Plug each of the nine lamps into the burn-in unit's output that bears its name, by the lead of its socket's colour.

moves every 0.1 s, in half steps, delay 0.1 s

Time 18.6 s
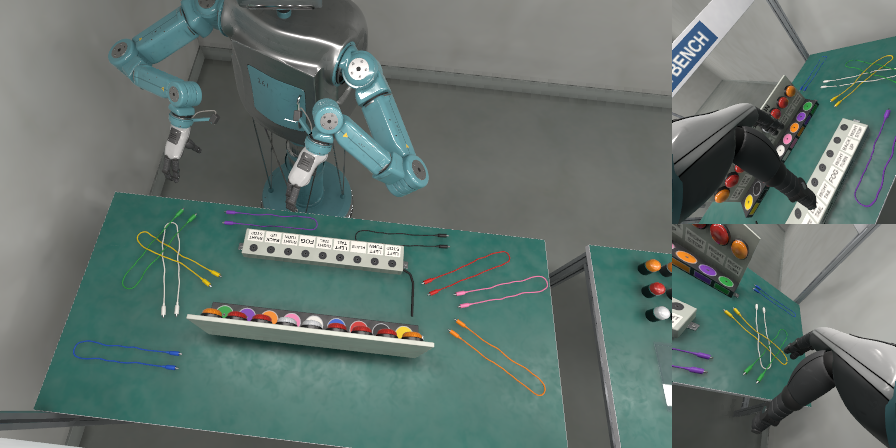C565 R402766419500600500452500412096t515488623i521606624m504606625e359733487 L492736383500600500547500588096t515512623i521394624m504394625e561732393

hold
B501503503
B504512511
B509524523
B512536534
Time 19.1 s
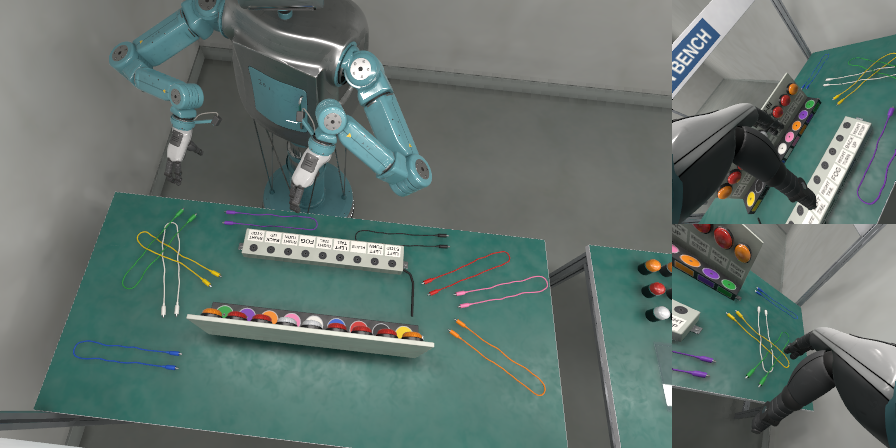C565 R408766412500600500456500410096t515488623i521606624m504606625e363733479 L499736380500600500544500590096t515512623i521394624m504394625e568732391

B515546543
B517554549
B519558553
B519560555
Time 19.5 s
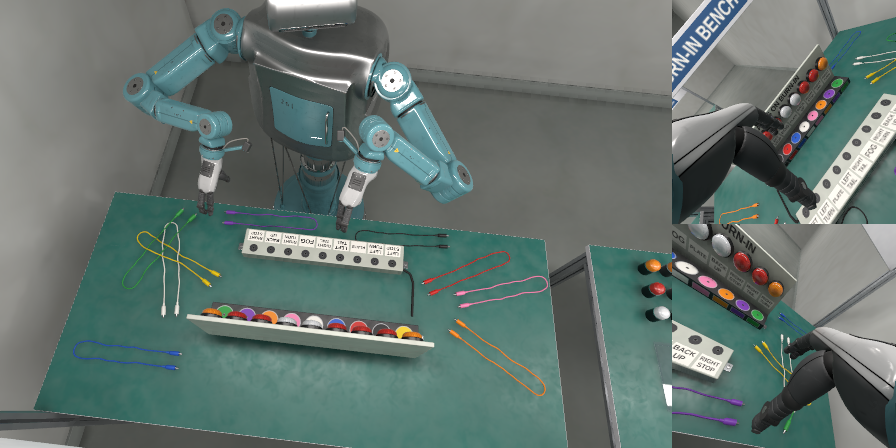C565 R438766385500600500469500405096t515488623i521606624m504606625e384733445 L533736366500600500531500595096t515512623i521394624m504394625e599732388

B518559555
B517556552
B516550547
B514542540
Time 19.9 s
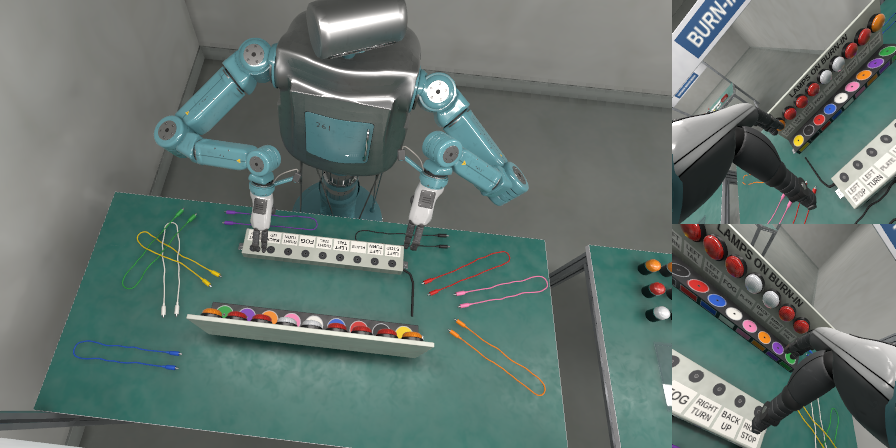C565 R476766361500600500484500401096t515488623i521606624m504606625e412733412 L573737358500600500515500599096t515512623i521394624m504394625e634732390

B511532530
B507521519
B503509509
hold
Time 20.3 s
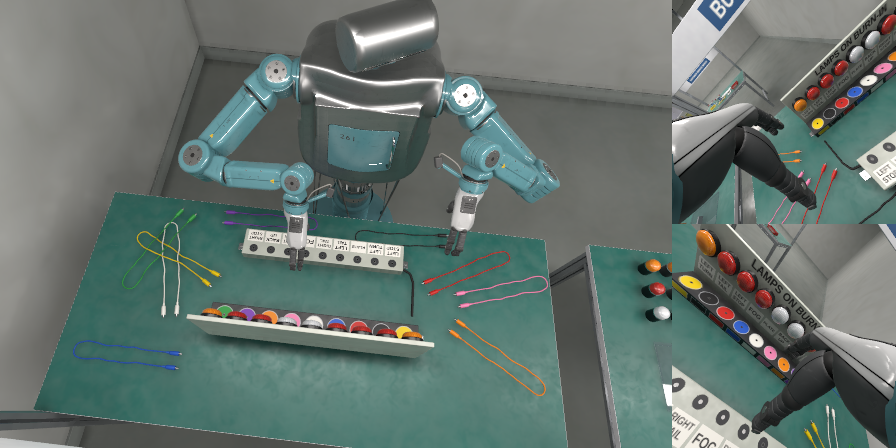C565 R492766353499600500491500400096t515488623i521606624m504606625e425733400 L589737356500600500509500600096t515512623i521394624m504394625e648732392

hold
hold
hold
hold
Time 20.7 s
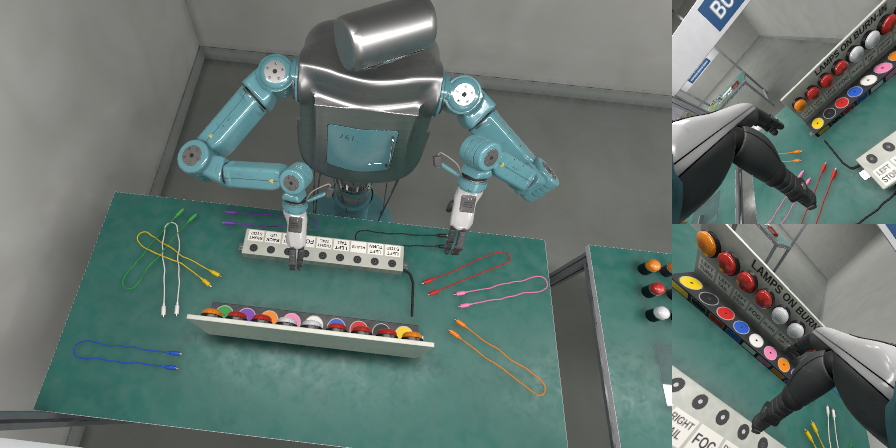C565 R491766354500600500491500400096t515488623i521606624m504606625e425733400 L588736356500600500509500600096t515512623i521394624m504394625e648732392

hold
hold
hold
hold
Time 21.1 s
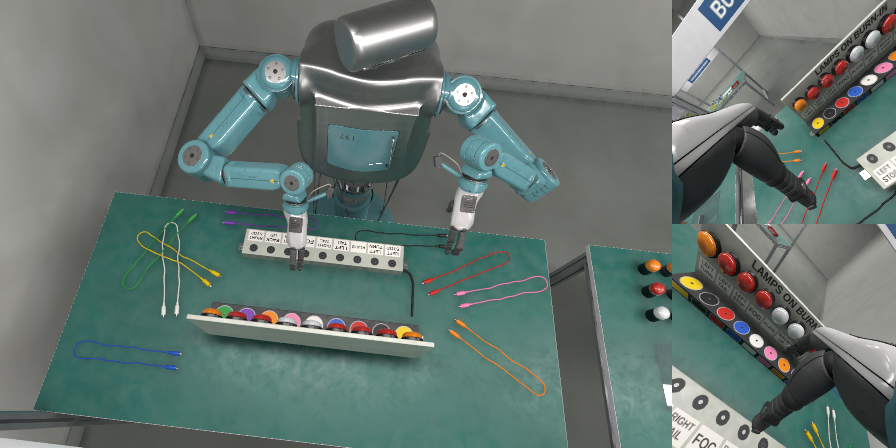C565 R491766353500600500491500400096t515488623i521606624m504606625e425733400 L588736356500600500509500600096t515512623i521394624m504394625e648732392

Li499500500m500505500
Li497500500m500529496
Li496500500m501553477
Li495500500m502553460
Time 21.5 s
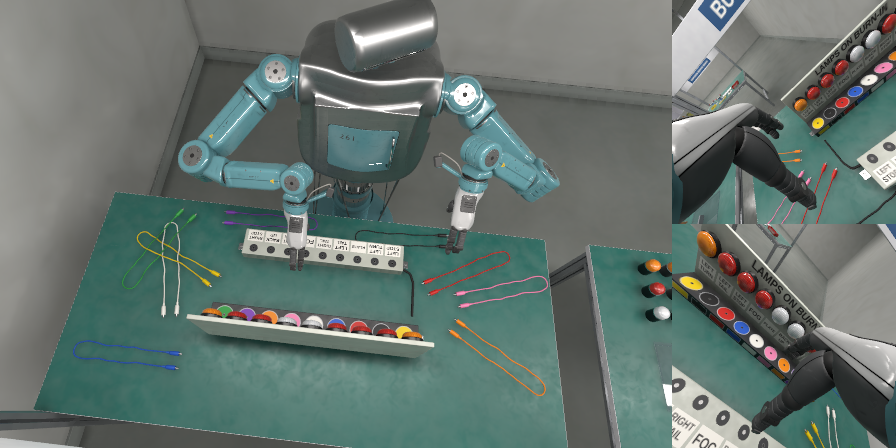C565 R491766353500600500491500400096t515488623i521606624m504606625e425733400 L588736356500600500509500600088t515512623i519394624m505424620e648732392

Lm502532455
Lm501511471
hold
Lm500501496
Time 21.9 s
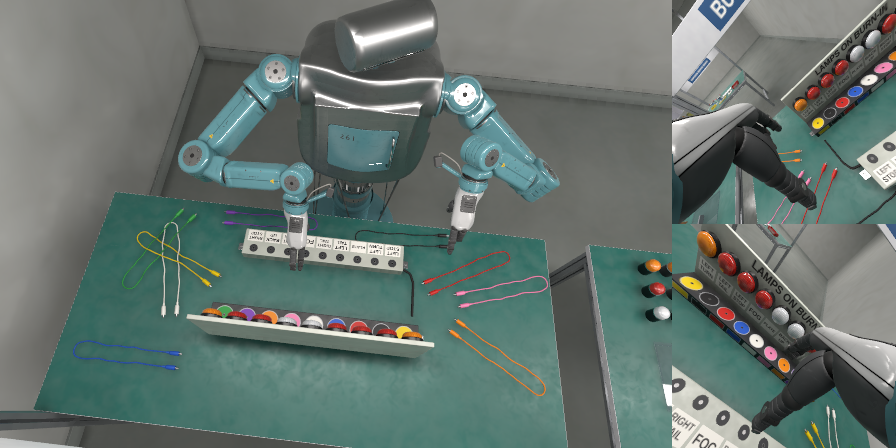C565 R491766353500600500491500400096t515488623i521606624m504606625e425733400 L588736356500600500509500600072t515512623i515395624m506456575e648732392

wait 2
Rm500499500
Ri498500500m500485500
Ri496500500m500453485
Ri495500500m501445465
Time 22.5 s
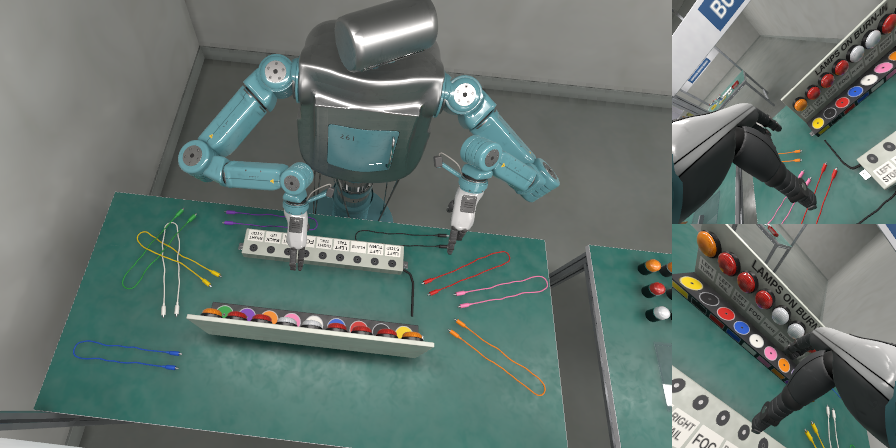C565 R491766353500600500491500400096t515488623i520606624m504597625e425733400 L588736356500600500509500600072t515512623i515395624m506457574e648732392

Rm502458453
Ri498500500m502482464
hold
Rm501498494
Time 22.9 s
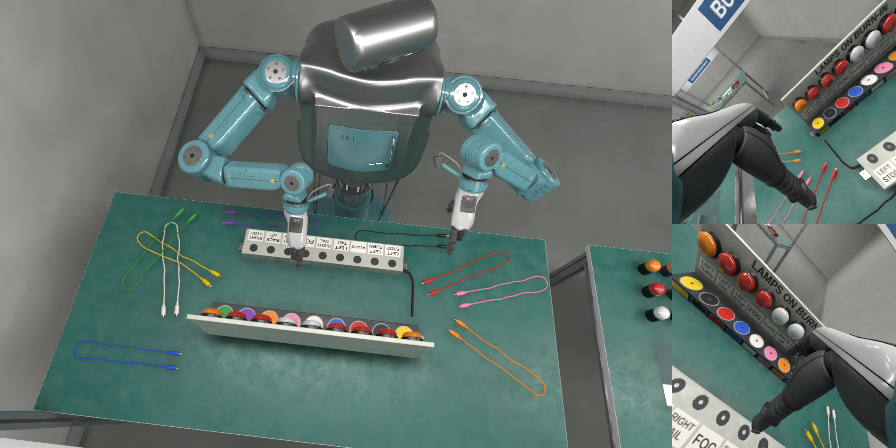C565 R491766353500600500491500400072t515488623i516604624m506545578e425733400 L588736356500600500509500600072t515512623i515395624m506457574e648732392

Rm500499498
hold
hold
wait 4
Rt500503501i500497501 L515512491500506502500t500497501i500509502e530494531
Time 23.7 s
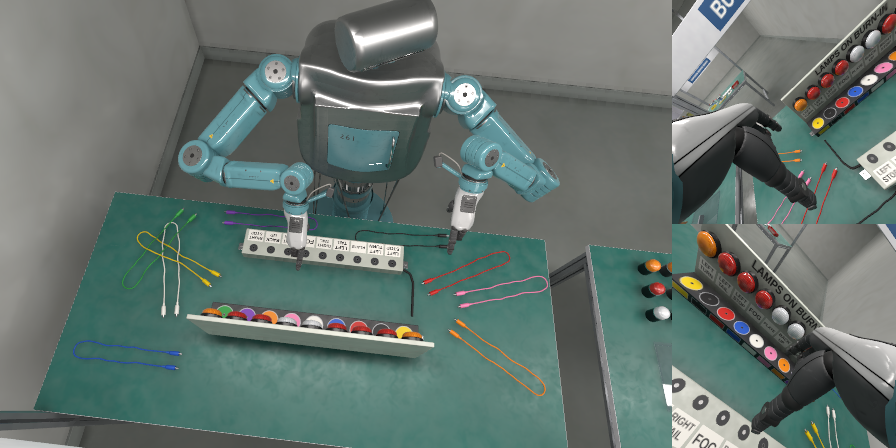C565 R491766353500600500491500400072t515488623i516605624m506543575e425733400 L588736356500600500509500600072t515512623i515395624m506457574e648732392

Rt500509501i499492501 L533528480501514506500t500491502i500514502
Rt500511501i499489501 L555546468504524510500t500489501i500516497
Rt500511501i500488500 L571558462504534513500t500489501i500512493
Rt500510498i500487492 L579564466502540514500t500491498i500511486
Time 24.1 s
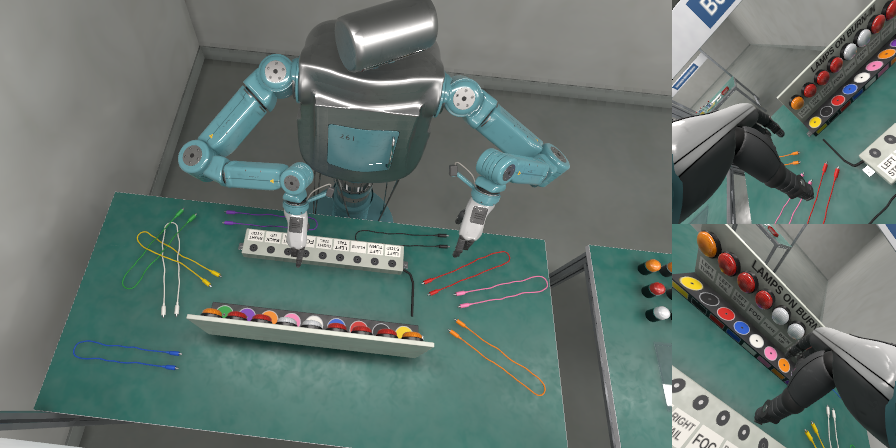C565 R491766353500600500491500400055t515499624i515594625m506543575e425733400 L598745351494600503525498597051t515501625i515413622m506457574e660730410

Rt500511491i500487486 L579564474503542516500t500491493i501511486e540476593
Rt500512485i501489484 L580568490505542515500t500489486i501510490e516512570
Rt500510484i501491489 L581574511507544515500t500489484i501510495e497544553
Rt501509489i502490495 L578574527508542513500t500490488i501508499
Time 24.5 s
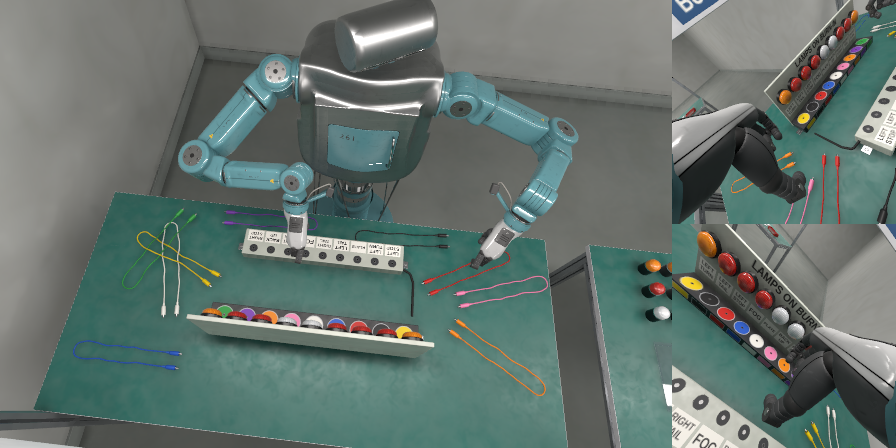C565 R491766353500600500491500400031t516514611i516577609m506543575e425733400 L615759349485598510553500585031t516487613i516427608m506457574e665731426

Rt501512495i501490499 L567566537508536509500t501489494
L551550536505528505500t501490498i500505500
Rt501510499i500495500 L537536526505520503500t502489499i501505500
Rt500501500i500499499 L523522514502510502500t500499499i501504498m500500499
